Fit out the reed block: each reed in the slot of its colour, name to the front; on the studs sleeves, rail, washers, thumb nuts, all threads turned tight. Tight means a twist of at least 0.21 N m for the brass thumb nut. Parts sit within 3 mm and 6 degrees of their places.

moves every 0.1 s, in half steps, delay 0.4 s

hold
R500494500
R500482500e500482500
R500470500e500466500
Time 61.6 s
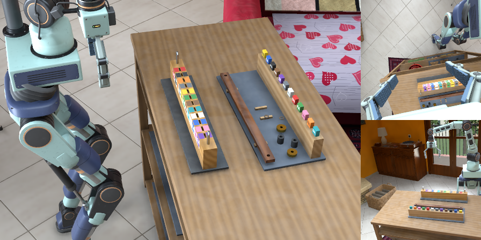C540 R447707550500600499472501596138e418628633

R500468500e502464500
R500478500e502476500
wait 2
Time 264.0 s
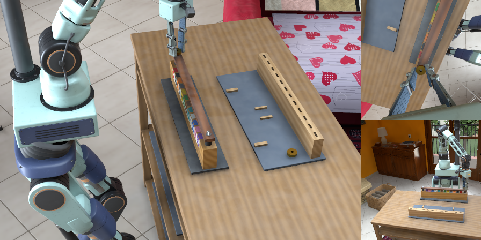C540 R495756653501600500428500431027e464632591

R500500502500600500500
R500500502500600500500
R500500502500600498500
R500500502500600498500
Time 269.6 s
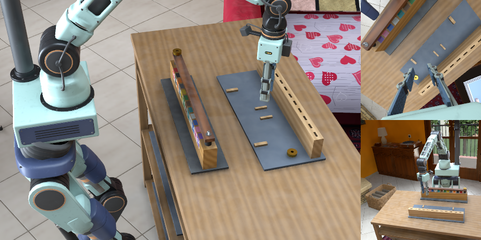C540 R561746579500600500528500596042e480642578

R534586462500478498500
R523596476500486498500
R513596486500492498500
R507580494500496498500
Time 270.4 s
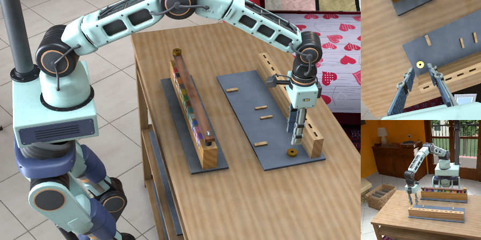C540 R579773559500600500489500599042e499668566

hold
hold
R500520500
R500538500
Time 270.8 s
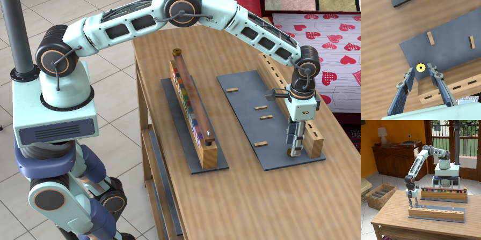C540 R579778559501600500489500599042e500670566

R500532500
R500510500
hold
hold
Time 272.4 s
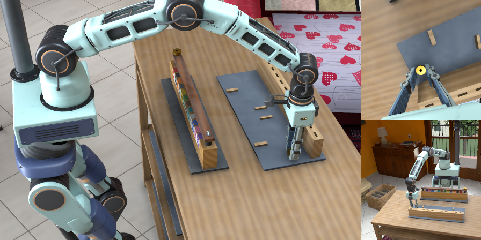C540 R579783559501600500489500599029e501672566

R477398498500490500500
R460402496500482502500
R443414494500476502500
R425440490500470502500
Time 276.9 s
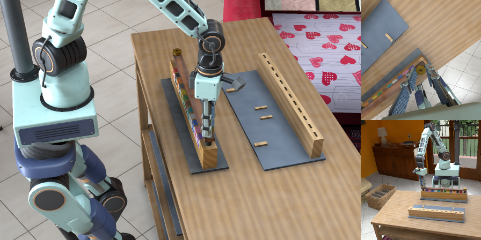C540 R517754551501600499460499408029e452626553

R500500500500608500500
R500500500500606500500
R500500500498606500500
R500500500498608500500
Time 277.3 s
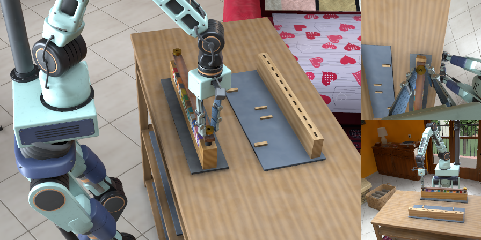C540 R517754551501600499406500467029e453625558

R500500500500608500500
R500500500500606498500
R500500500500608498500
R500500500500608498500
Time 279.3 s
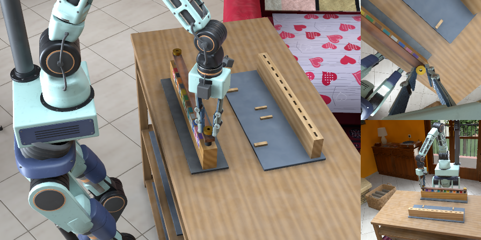C540 R517755551501600499583499444029e457626578

R500500500498608499500
R500500500498602499500e512514538
R500500500498560499500
R502500500498520499500
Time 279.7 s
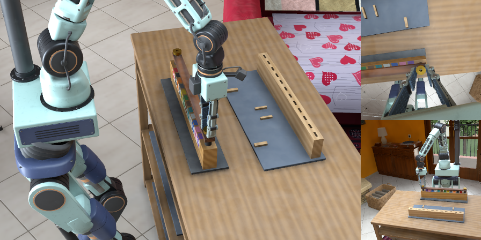C540 R517755551501600499525499403029e458627582

hold
hold
R502500500500500502510
R502500500500500502508
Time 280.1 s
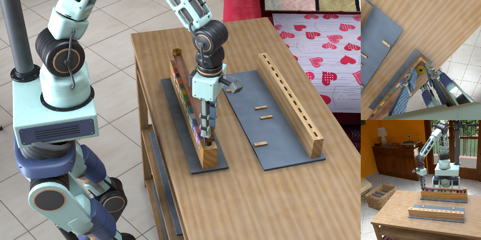C540 R517755551501600499458499409029e459628588

hold
R498500500
R498500500500476500500e501502512
R500500500500434500500
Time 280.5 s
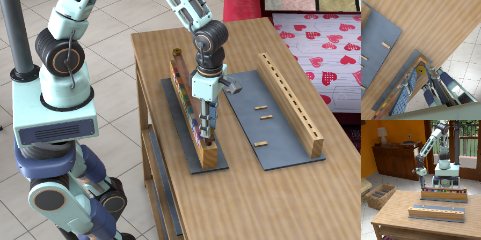C540 R517755551500600499458499409037e460629588

R500502502500408500500
R500500498500398500500
R500500498500398500500
R500500500500398500500
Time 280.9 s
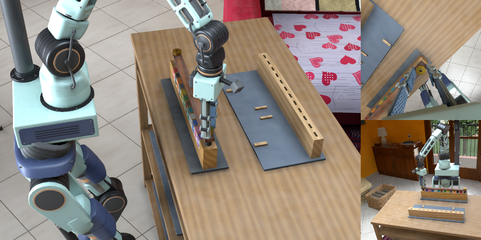C540 R517755551501600499480499402037e460629589

R500500500500398500500
R500500500500396500500
R500500500500396502500
R500498500500400502500
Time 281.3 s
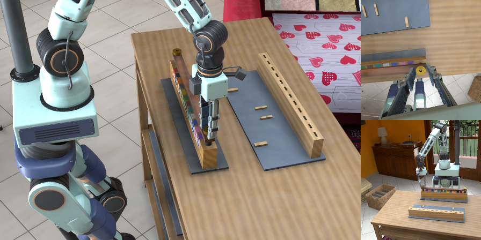C540 R517755551501600499554498416037e458627582

R500500500500398500500
R500500500500398500500
R500500500500396500500
R500500500500396500500
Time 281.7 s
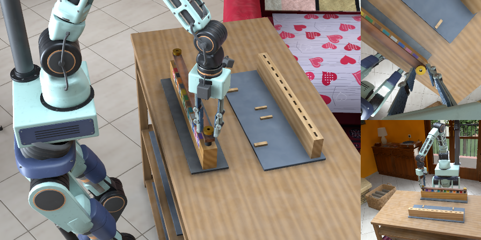C540 R517755551501600499595499470037e457626578

R500500500500396502500
R500500500500396502500
R500500500500398500500
R500500500500400500500
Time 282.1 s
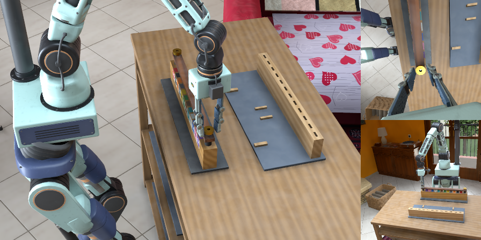C540 R517755551502600499584499554037e456625573

R500500500500398502500
R500500500500396502500
R500500500500398500500
R500500500500398500500
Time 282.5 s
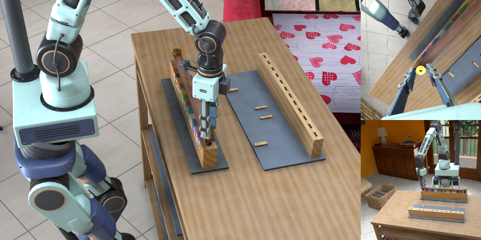C540 R517755551501600499521501598037e455625569

R500500500500398500500
R500500500500396500500
R498500500500398500500
R500500500500398502500
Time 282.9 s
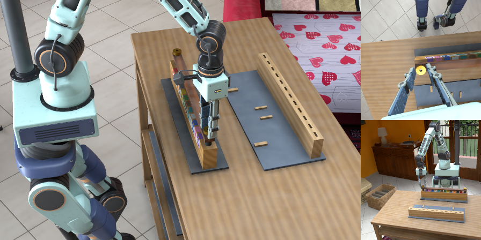C540 R517755551501600499446501584037e454625565

R500500500500420502500
R500500500500460500500
R500500500
hold
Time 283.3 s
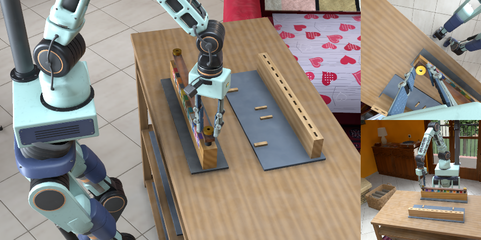C540 R517755551501600499405501531037e454625563

hold
R500500500500500500463
hold
hold
hold
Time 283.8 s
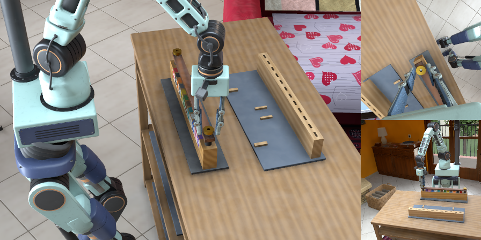C540 R517755551501600499400501504037e453625561

hold
hold
R500500500500524500500
R500500500500568500500
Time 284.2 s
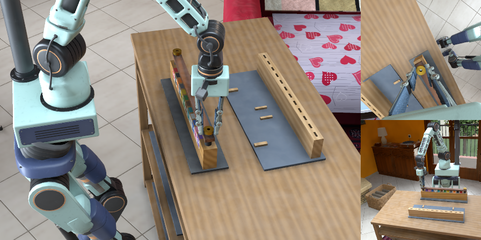C540 R517755551501600499400501504027e453625561

R500500500500596500500
R500500500500602500500
R500500500500606500500
R500500500500606500500
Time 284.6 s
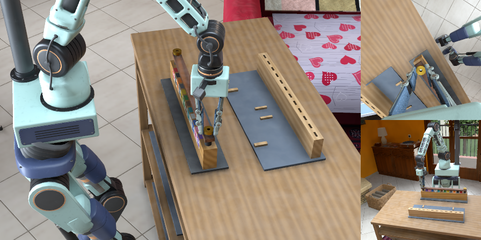C540 R517755551501600499404501528027e454625562

R500500500500604498500
R500500500500604498500
R500500500500604500500
R500500500500606500500
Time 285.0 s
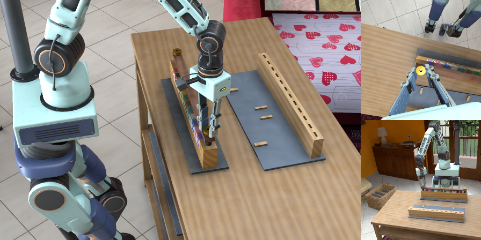C540 R517755551500600499452501588027e455625566

R500500500500604498500
R500500500500604498500
R500500500500606500500
R500500500500604500500
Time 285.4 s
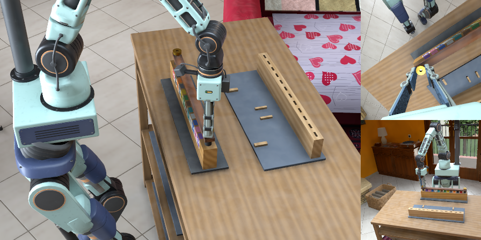C540 R517755551501600500529500596027e455625569

R500500500498606499500
R500500500500604498500
R500500500500604498500
R500500500500604500500
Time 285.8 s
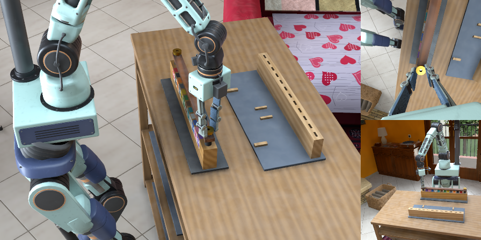C540 R517755551501600499589499546027e456625573

R500500500500604498500
R500500500500604498500
R500500500500604500500
R500500500500604498500
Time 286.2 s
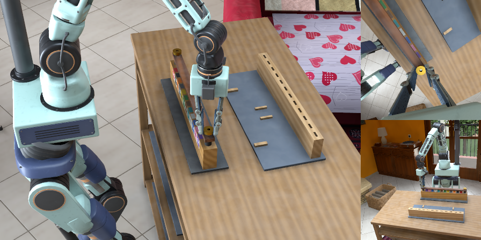C540 R517755551501600499595499469027e457626578

R500500500498604499500
R500500500500604500500
R500500500500606500500e506508525
R498502500498606500500e513516544
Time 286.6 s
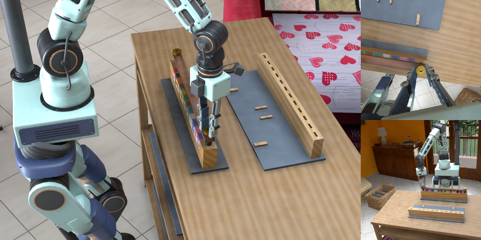C540 R517755551501600499544499410027e459627583

R500500500500580500500e515520552
R500500500498538500500
hold
hold
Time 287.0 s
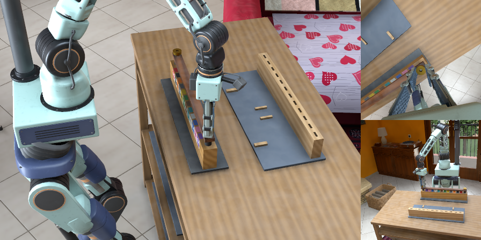C540 R517755551501600499466499406027e461629590

R500500500500500500510
hold
hold
hold
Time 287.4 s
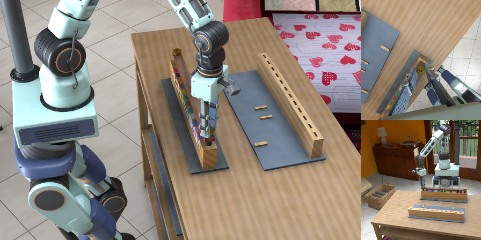C540 R517755551501600499451499413027e462631594

R500500500498492500500
R500500500500456500500e501500504
R500500502500418500500
R500502500500400500500
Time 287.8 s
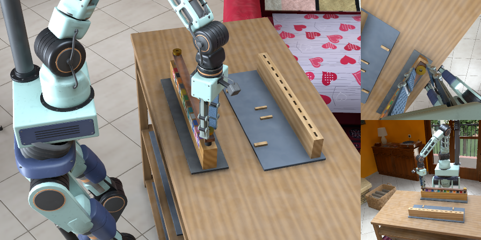C540 R517755551501600499451499413037e462631594

R500500498500396500500
R500500498500396500500
R498500500500398502500
R500498500500396502500
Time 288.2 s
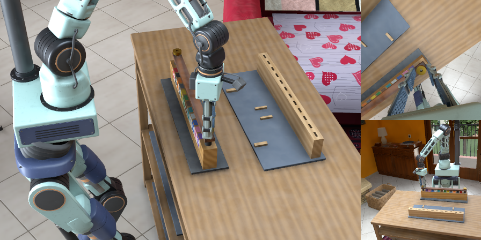C540 R517755551501600499501499400037e461630592

R500498500500396500500
R500500500500396500500
R500500500500396500500
R502500500500398500500
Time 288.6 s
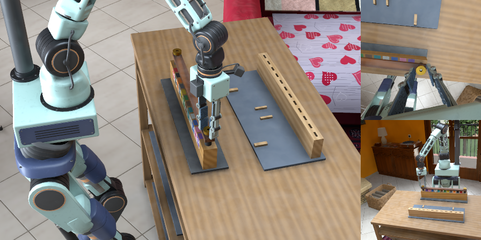C540 R517755551501600499571499430037e459627585

R500500500500398500500
R498500500500396502500
R498500500500396502500
R500500500500396500500
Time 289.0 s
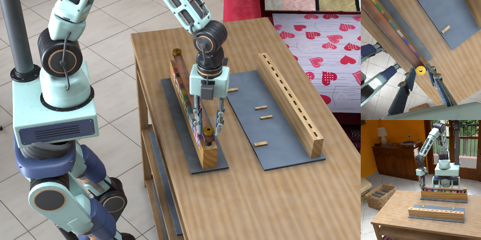C540 R517755551501600499600499491037e458626580

R500500500500398500500
R500500500500398500500
R502500500500396502500
R500500498500396502500
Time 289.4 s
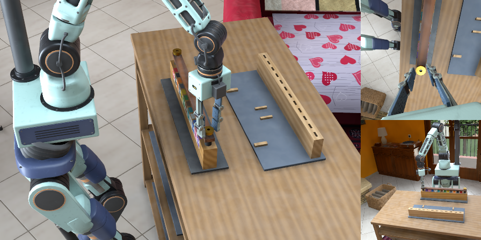C540 R517755551501600499570500571037e456625574

R500500500500396500500
R500500500500398500500
R500500500500396500500
R500500500500398502500
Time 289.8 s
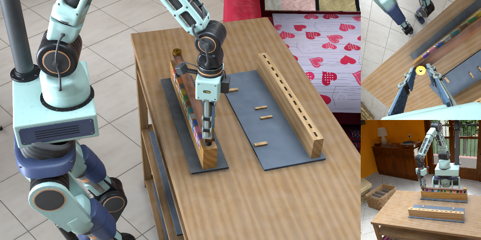C540 R517755551501600499509501600037e456625571

R500500500500398502500
R500500500500396500500
R500500500500396500500
R500500500500398500500
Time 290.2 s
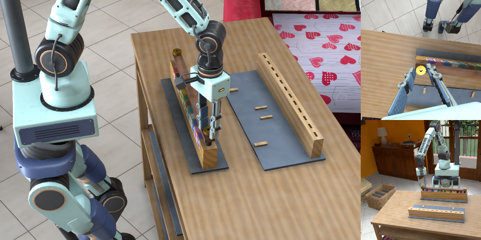C540 R517755551501600499436501577037e455625567

R500500500500404500500
R500500500500440500500
hold
hold
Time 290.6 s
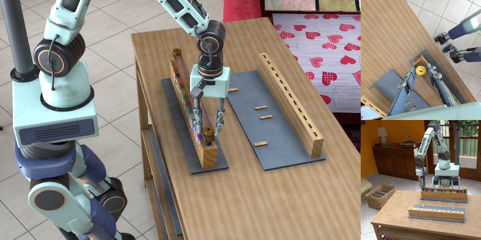C540 R517755551500600499400500499037e454625563

R500500500500500500500
hold
R500500500500500500463
hold
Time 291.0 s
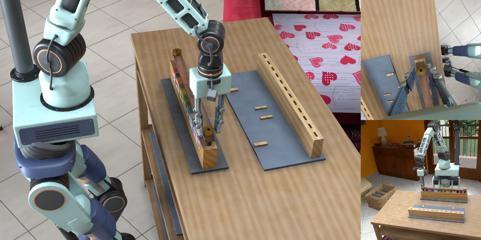C540 R517755551501600499404500473037e454625561

hold
R500500500
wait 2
R500500500500508500500
R500500500500544500500
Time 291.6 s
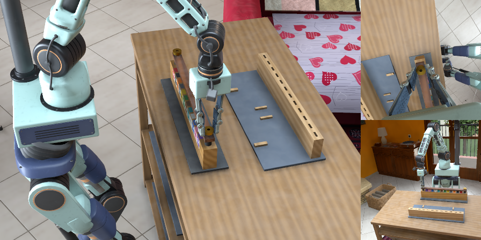C540 R517755551501600499404500473027e454625561

R500500500500584500500
R500500500500600500500
R500500500500602500500
R500500500500602498500
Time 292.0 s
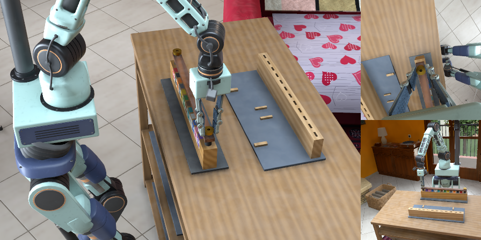C540 R517755551501600499402500479027e454625562

R500500500500604498500
R500500500500602498500
R500500500500604498500
R500500500500604498500
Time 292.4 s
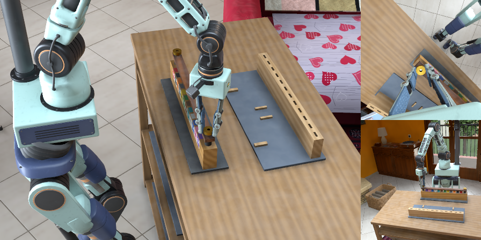C540 R517755551500600499414501552027e455625566

R500500500500602498500
R500500500498602499500
R500500500498602499500
R500500500500602500500
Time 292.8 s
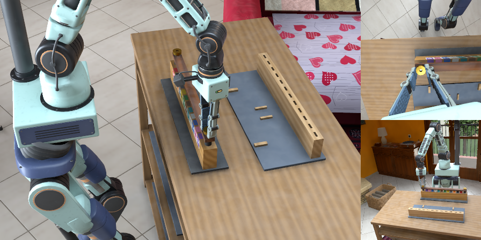C540 R517755551500600500476500597027e455625569

R500500500500602500500
R500500500500602500500
R500500500500602500500
R500500500500606498500
